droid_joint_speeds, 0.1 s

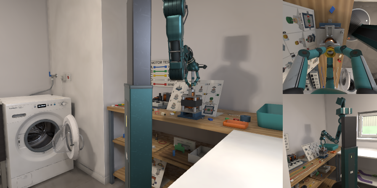R joints -55 10 123 -29 -101 -147, 329 266 240, 1 0 -100, -99 -14 -1, 26, tips 0 -21 152, 20 11 152, -17 10 152. Torso joints 812. Base. Camera -283 -900 296, 20 97 -10, 98 -20 0

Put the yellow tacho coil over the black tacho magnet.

[0.00, 0.00, 0.00, 0.00, 0.00, 0.00, 0.92, 0.000, 0.000, 0.000, 0.000, 0.000, 0.000, 0.000, 0.000, 0.000, 0.000, 0.000, 0.000, 0.00]
